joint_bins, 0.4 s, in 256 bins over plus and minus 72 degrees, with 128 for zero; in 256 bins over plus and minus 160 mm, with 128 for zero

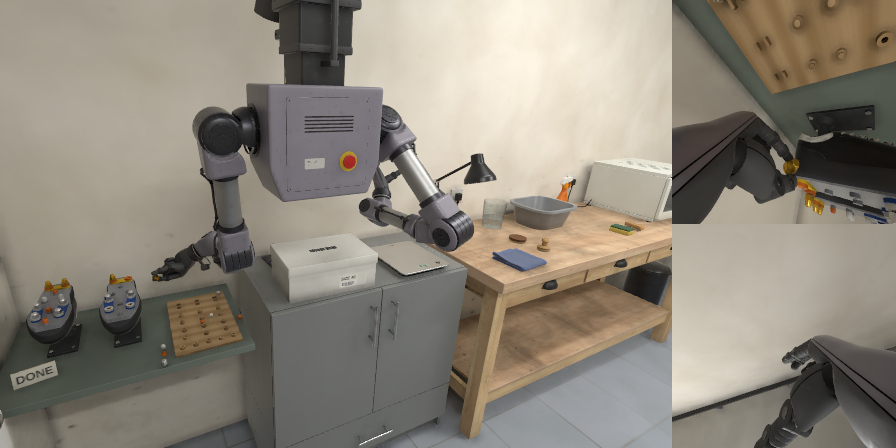R joints -46 18 139 42 64 -153, 237 -423 567, 2 -73 68, 82 40 41, 96, tips 15 -12 123, 26 105 124, 5 106 125, -16 106 122, -40 102 103. L joints 6 -6 64 -69 -62 -36, 446 387 172, -5 100 -9, -62 4 78, 5, tips 15 -32 124, 22 -60 127, 5 -44 68, -12 -41 60, -27 -39 55. Torso joints 658. Base. Camera -886 402 813, 83 -44 -34, -46 -89 3

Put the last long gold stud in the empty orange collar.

128 128 128 128 128 128 255 128 128 128 128 128 128 128 128 128 128 128 128 128 128 128 137 130 118 136 111 80 0 128 128 128 128 128 128 128 128 128 128 128 128 128 128 128 128 128 128 128
